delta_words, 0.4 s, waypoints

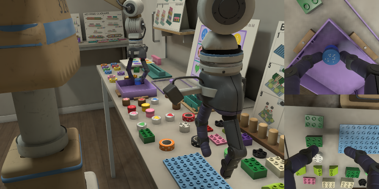R 109 245 368, 0 100 0, -26 0 96, 43, tips 0 -30 146, 0 29 146. L -34 319 1126, 0 100 0, 87 0 -50, 25, tips 0 20 146, 0 -21 147. Base. Camera 363, -2 33 94, 100 5 0

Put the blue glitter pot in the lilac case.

R right 0 tipaway 0 open 1t500501499i500500500 L down 15 tipaway 0 close 14t500488496i500516494
